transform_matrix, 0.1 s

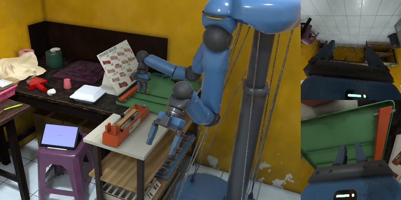R 525 -258 91, 0 1 -100, 98 -18 0, 28. L 228 544 258, 23 51 -83, -91 41 0, 94. Base. Camera 35 1485 932, 22 -87 -45, -97 -25 2
right matrix: 0.184 0.983 0.005 0.525 0.983 -0.184 0.007 -0.258 0.008 0.003 -1.000 0.091; gripper: 0.028
left matrix: -0.335 -0.913 0.233 0.228 -0.754 0.408 0.515 0.544 -0.565 -0.003 -0.825 0.258; gripper: 0.094
base: 0.000 0.000 0.000

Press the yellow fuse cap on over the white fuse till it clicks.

right matrix: 0.184 0.983 0.004 0.528 0.983 -0.184 0.001 -0.309 0.002 0.003 -1.000 0.084
left matrix: -0.335 -0.913 0.233 0.227 -0.754 0.408 0.515 0.544 -0.565 -0.003 -0.825 0.258
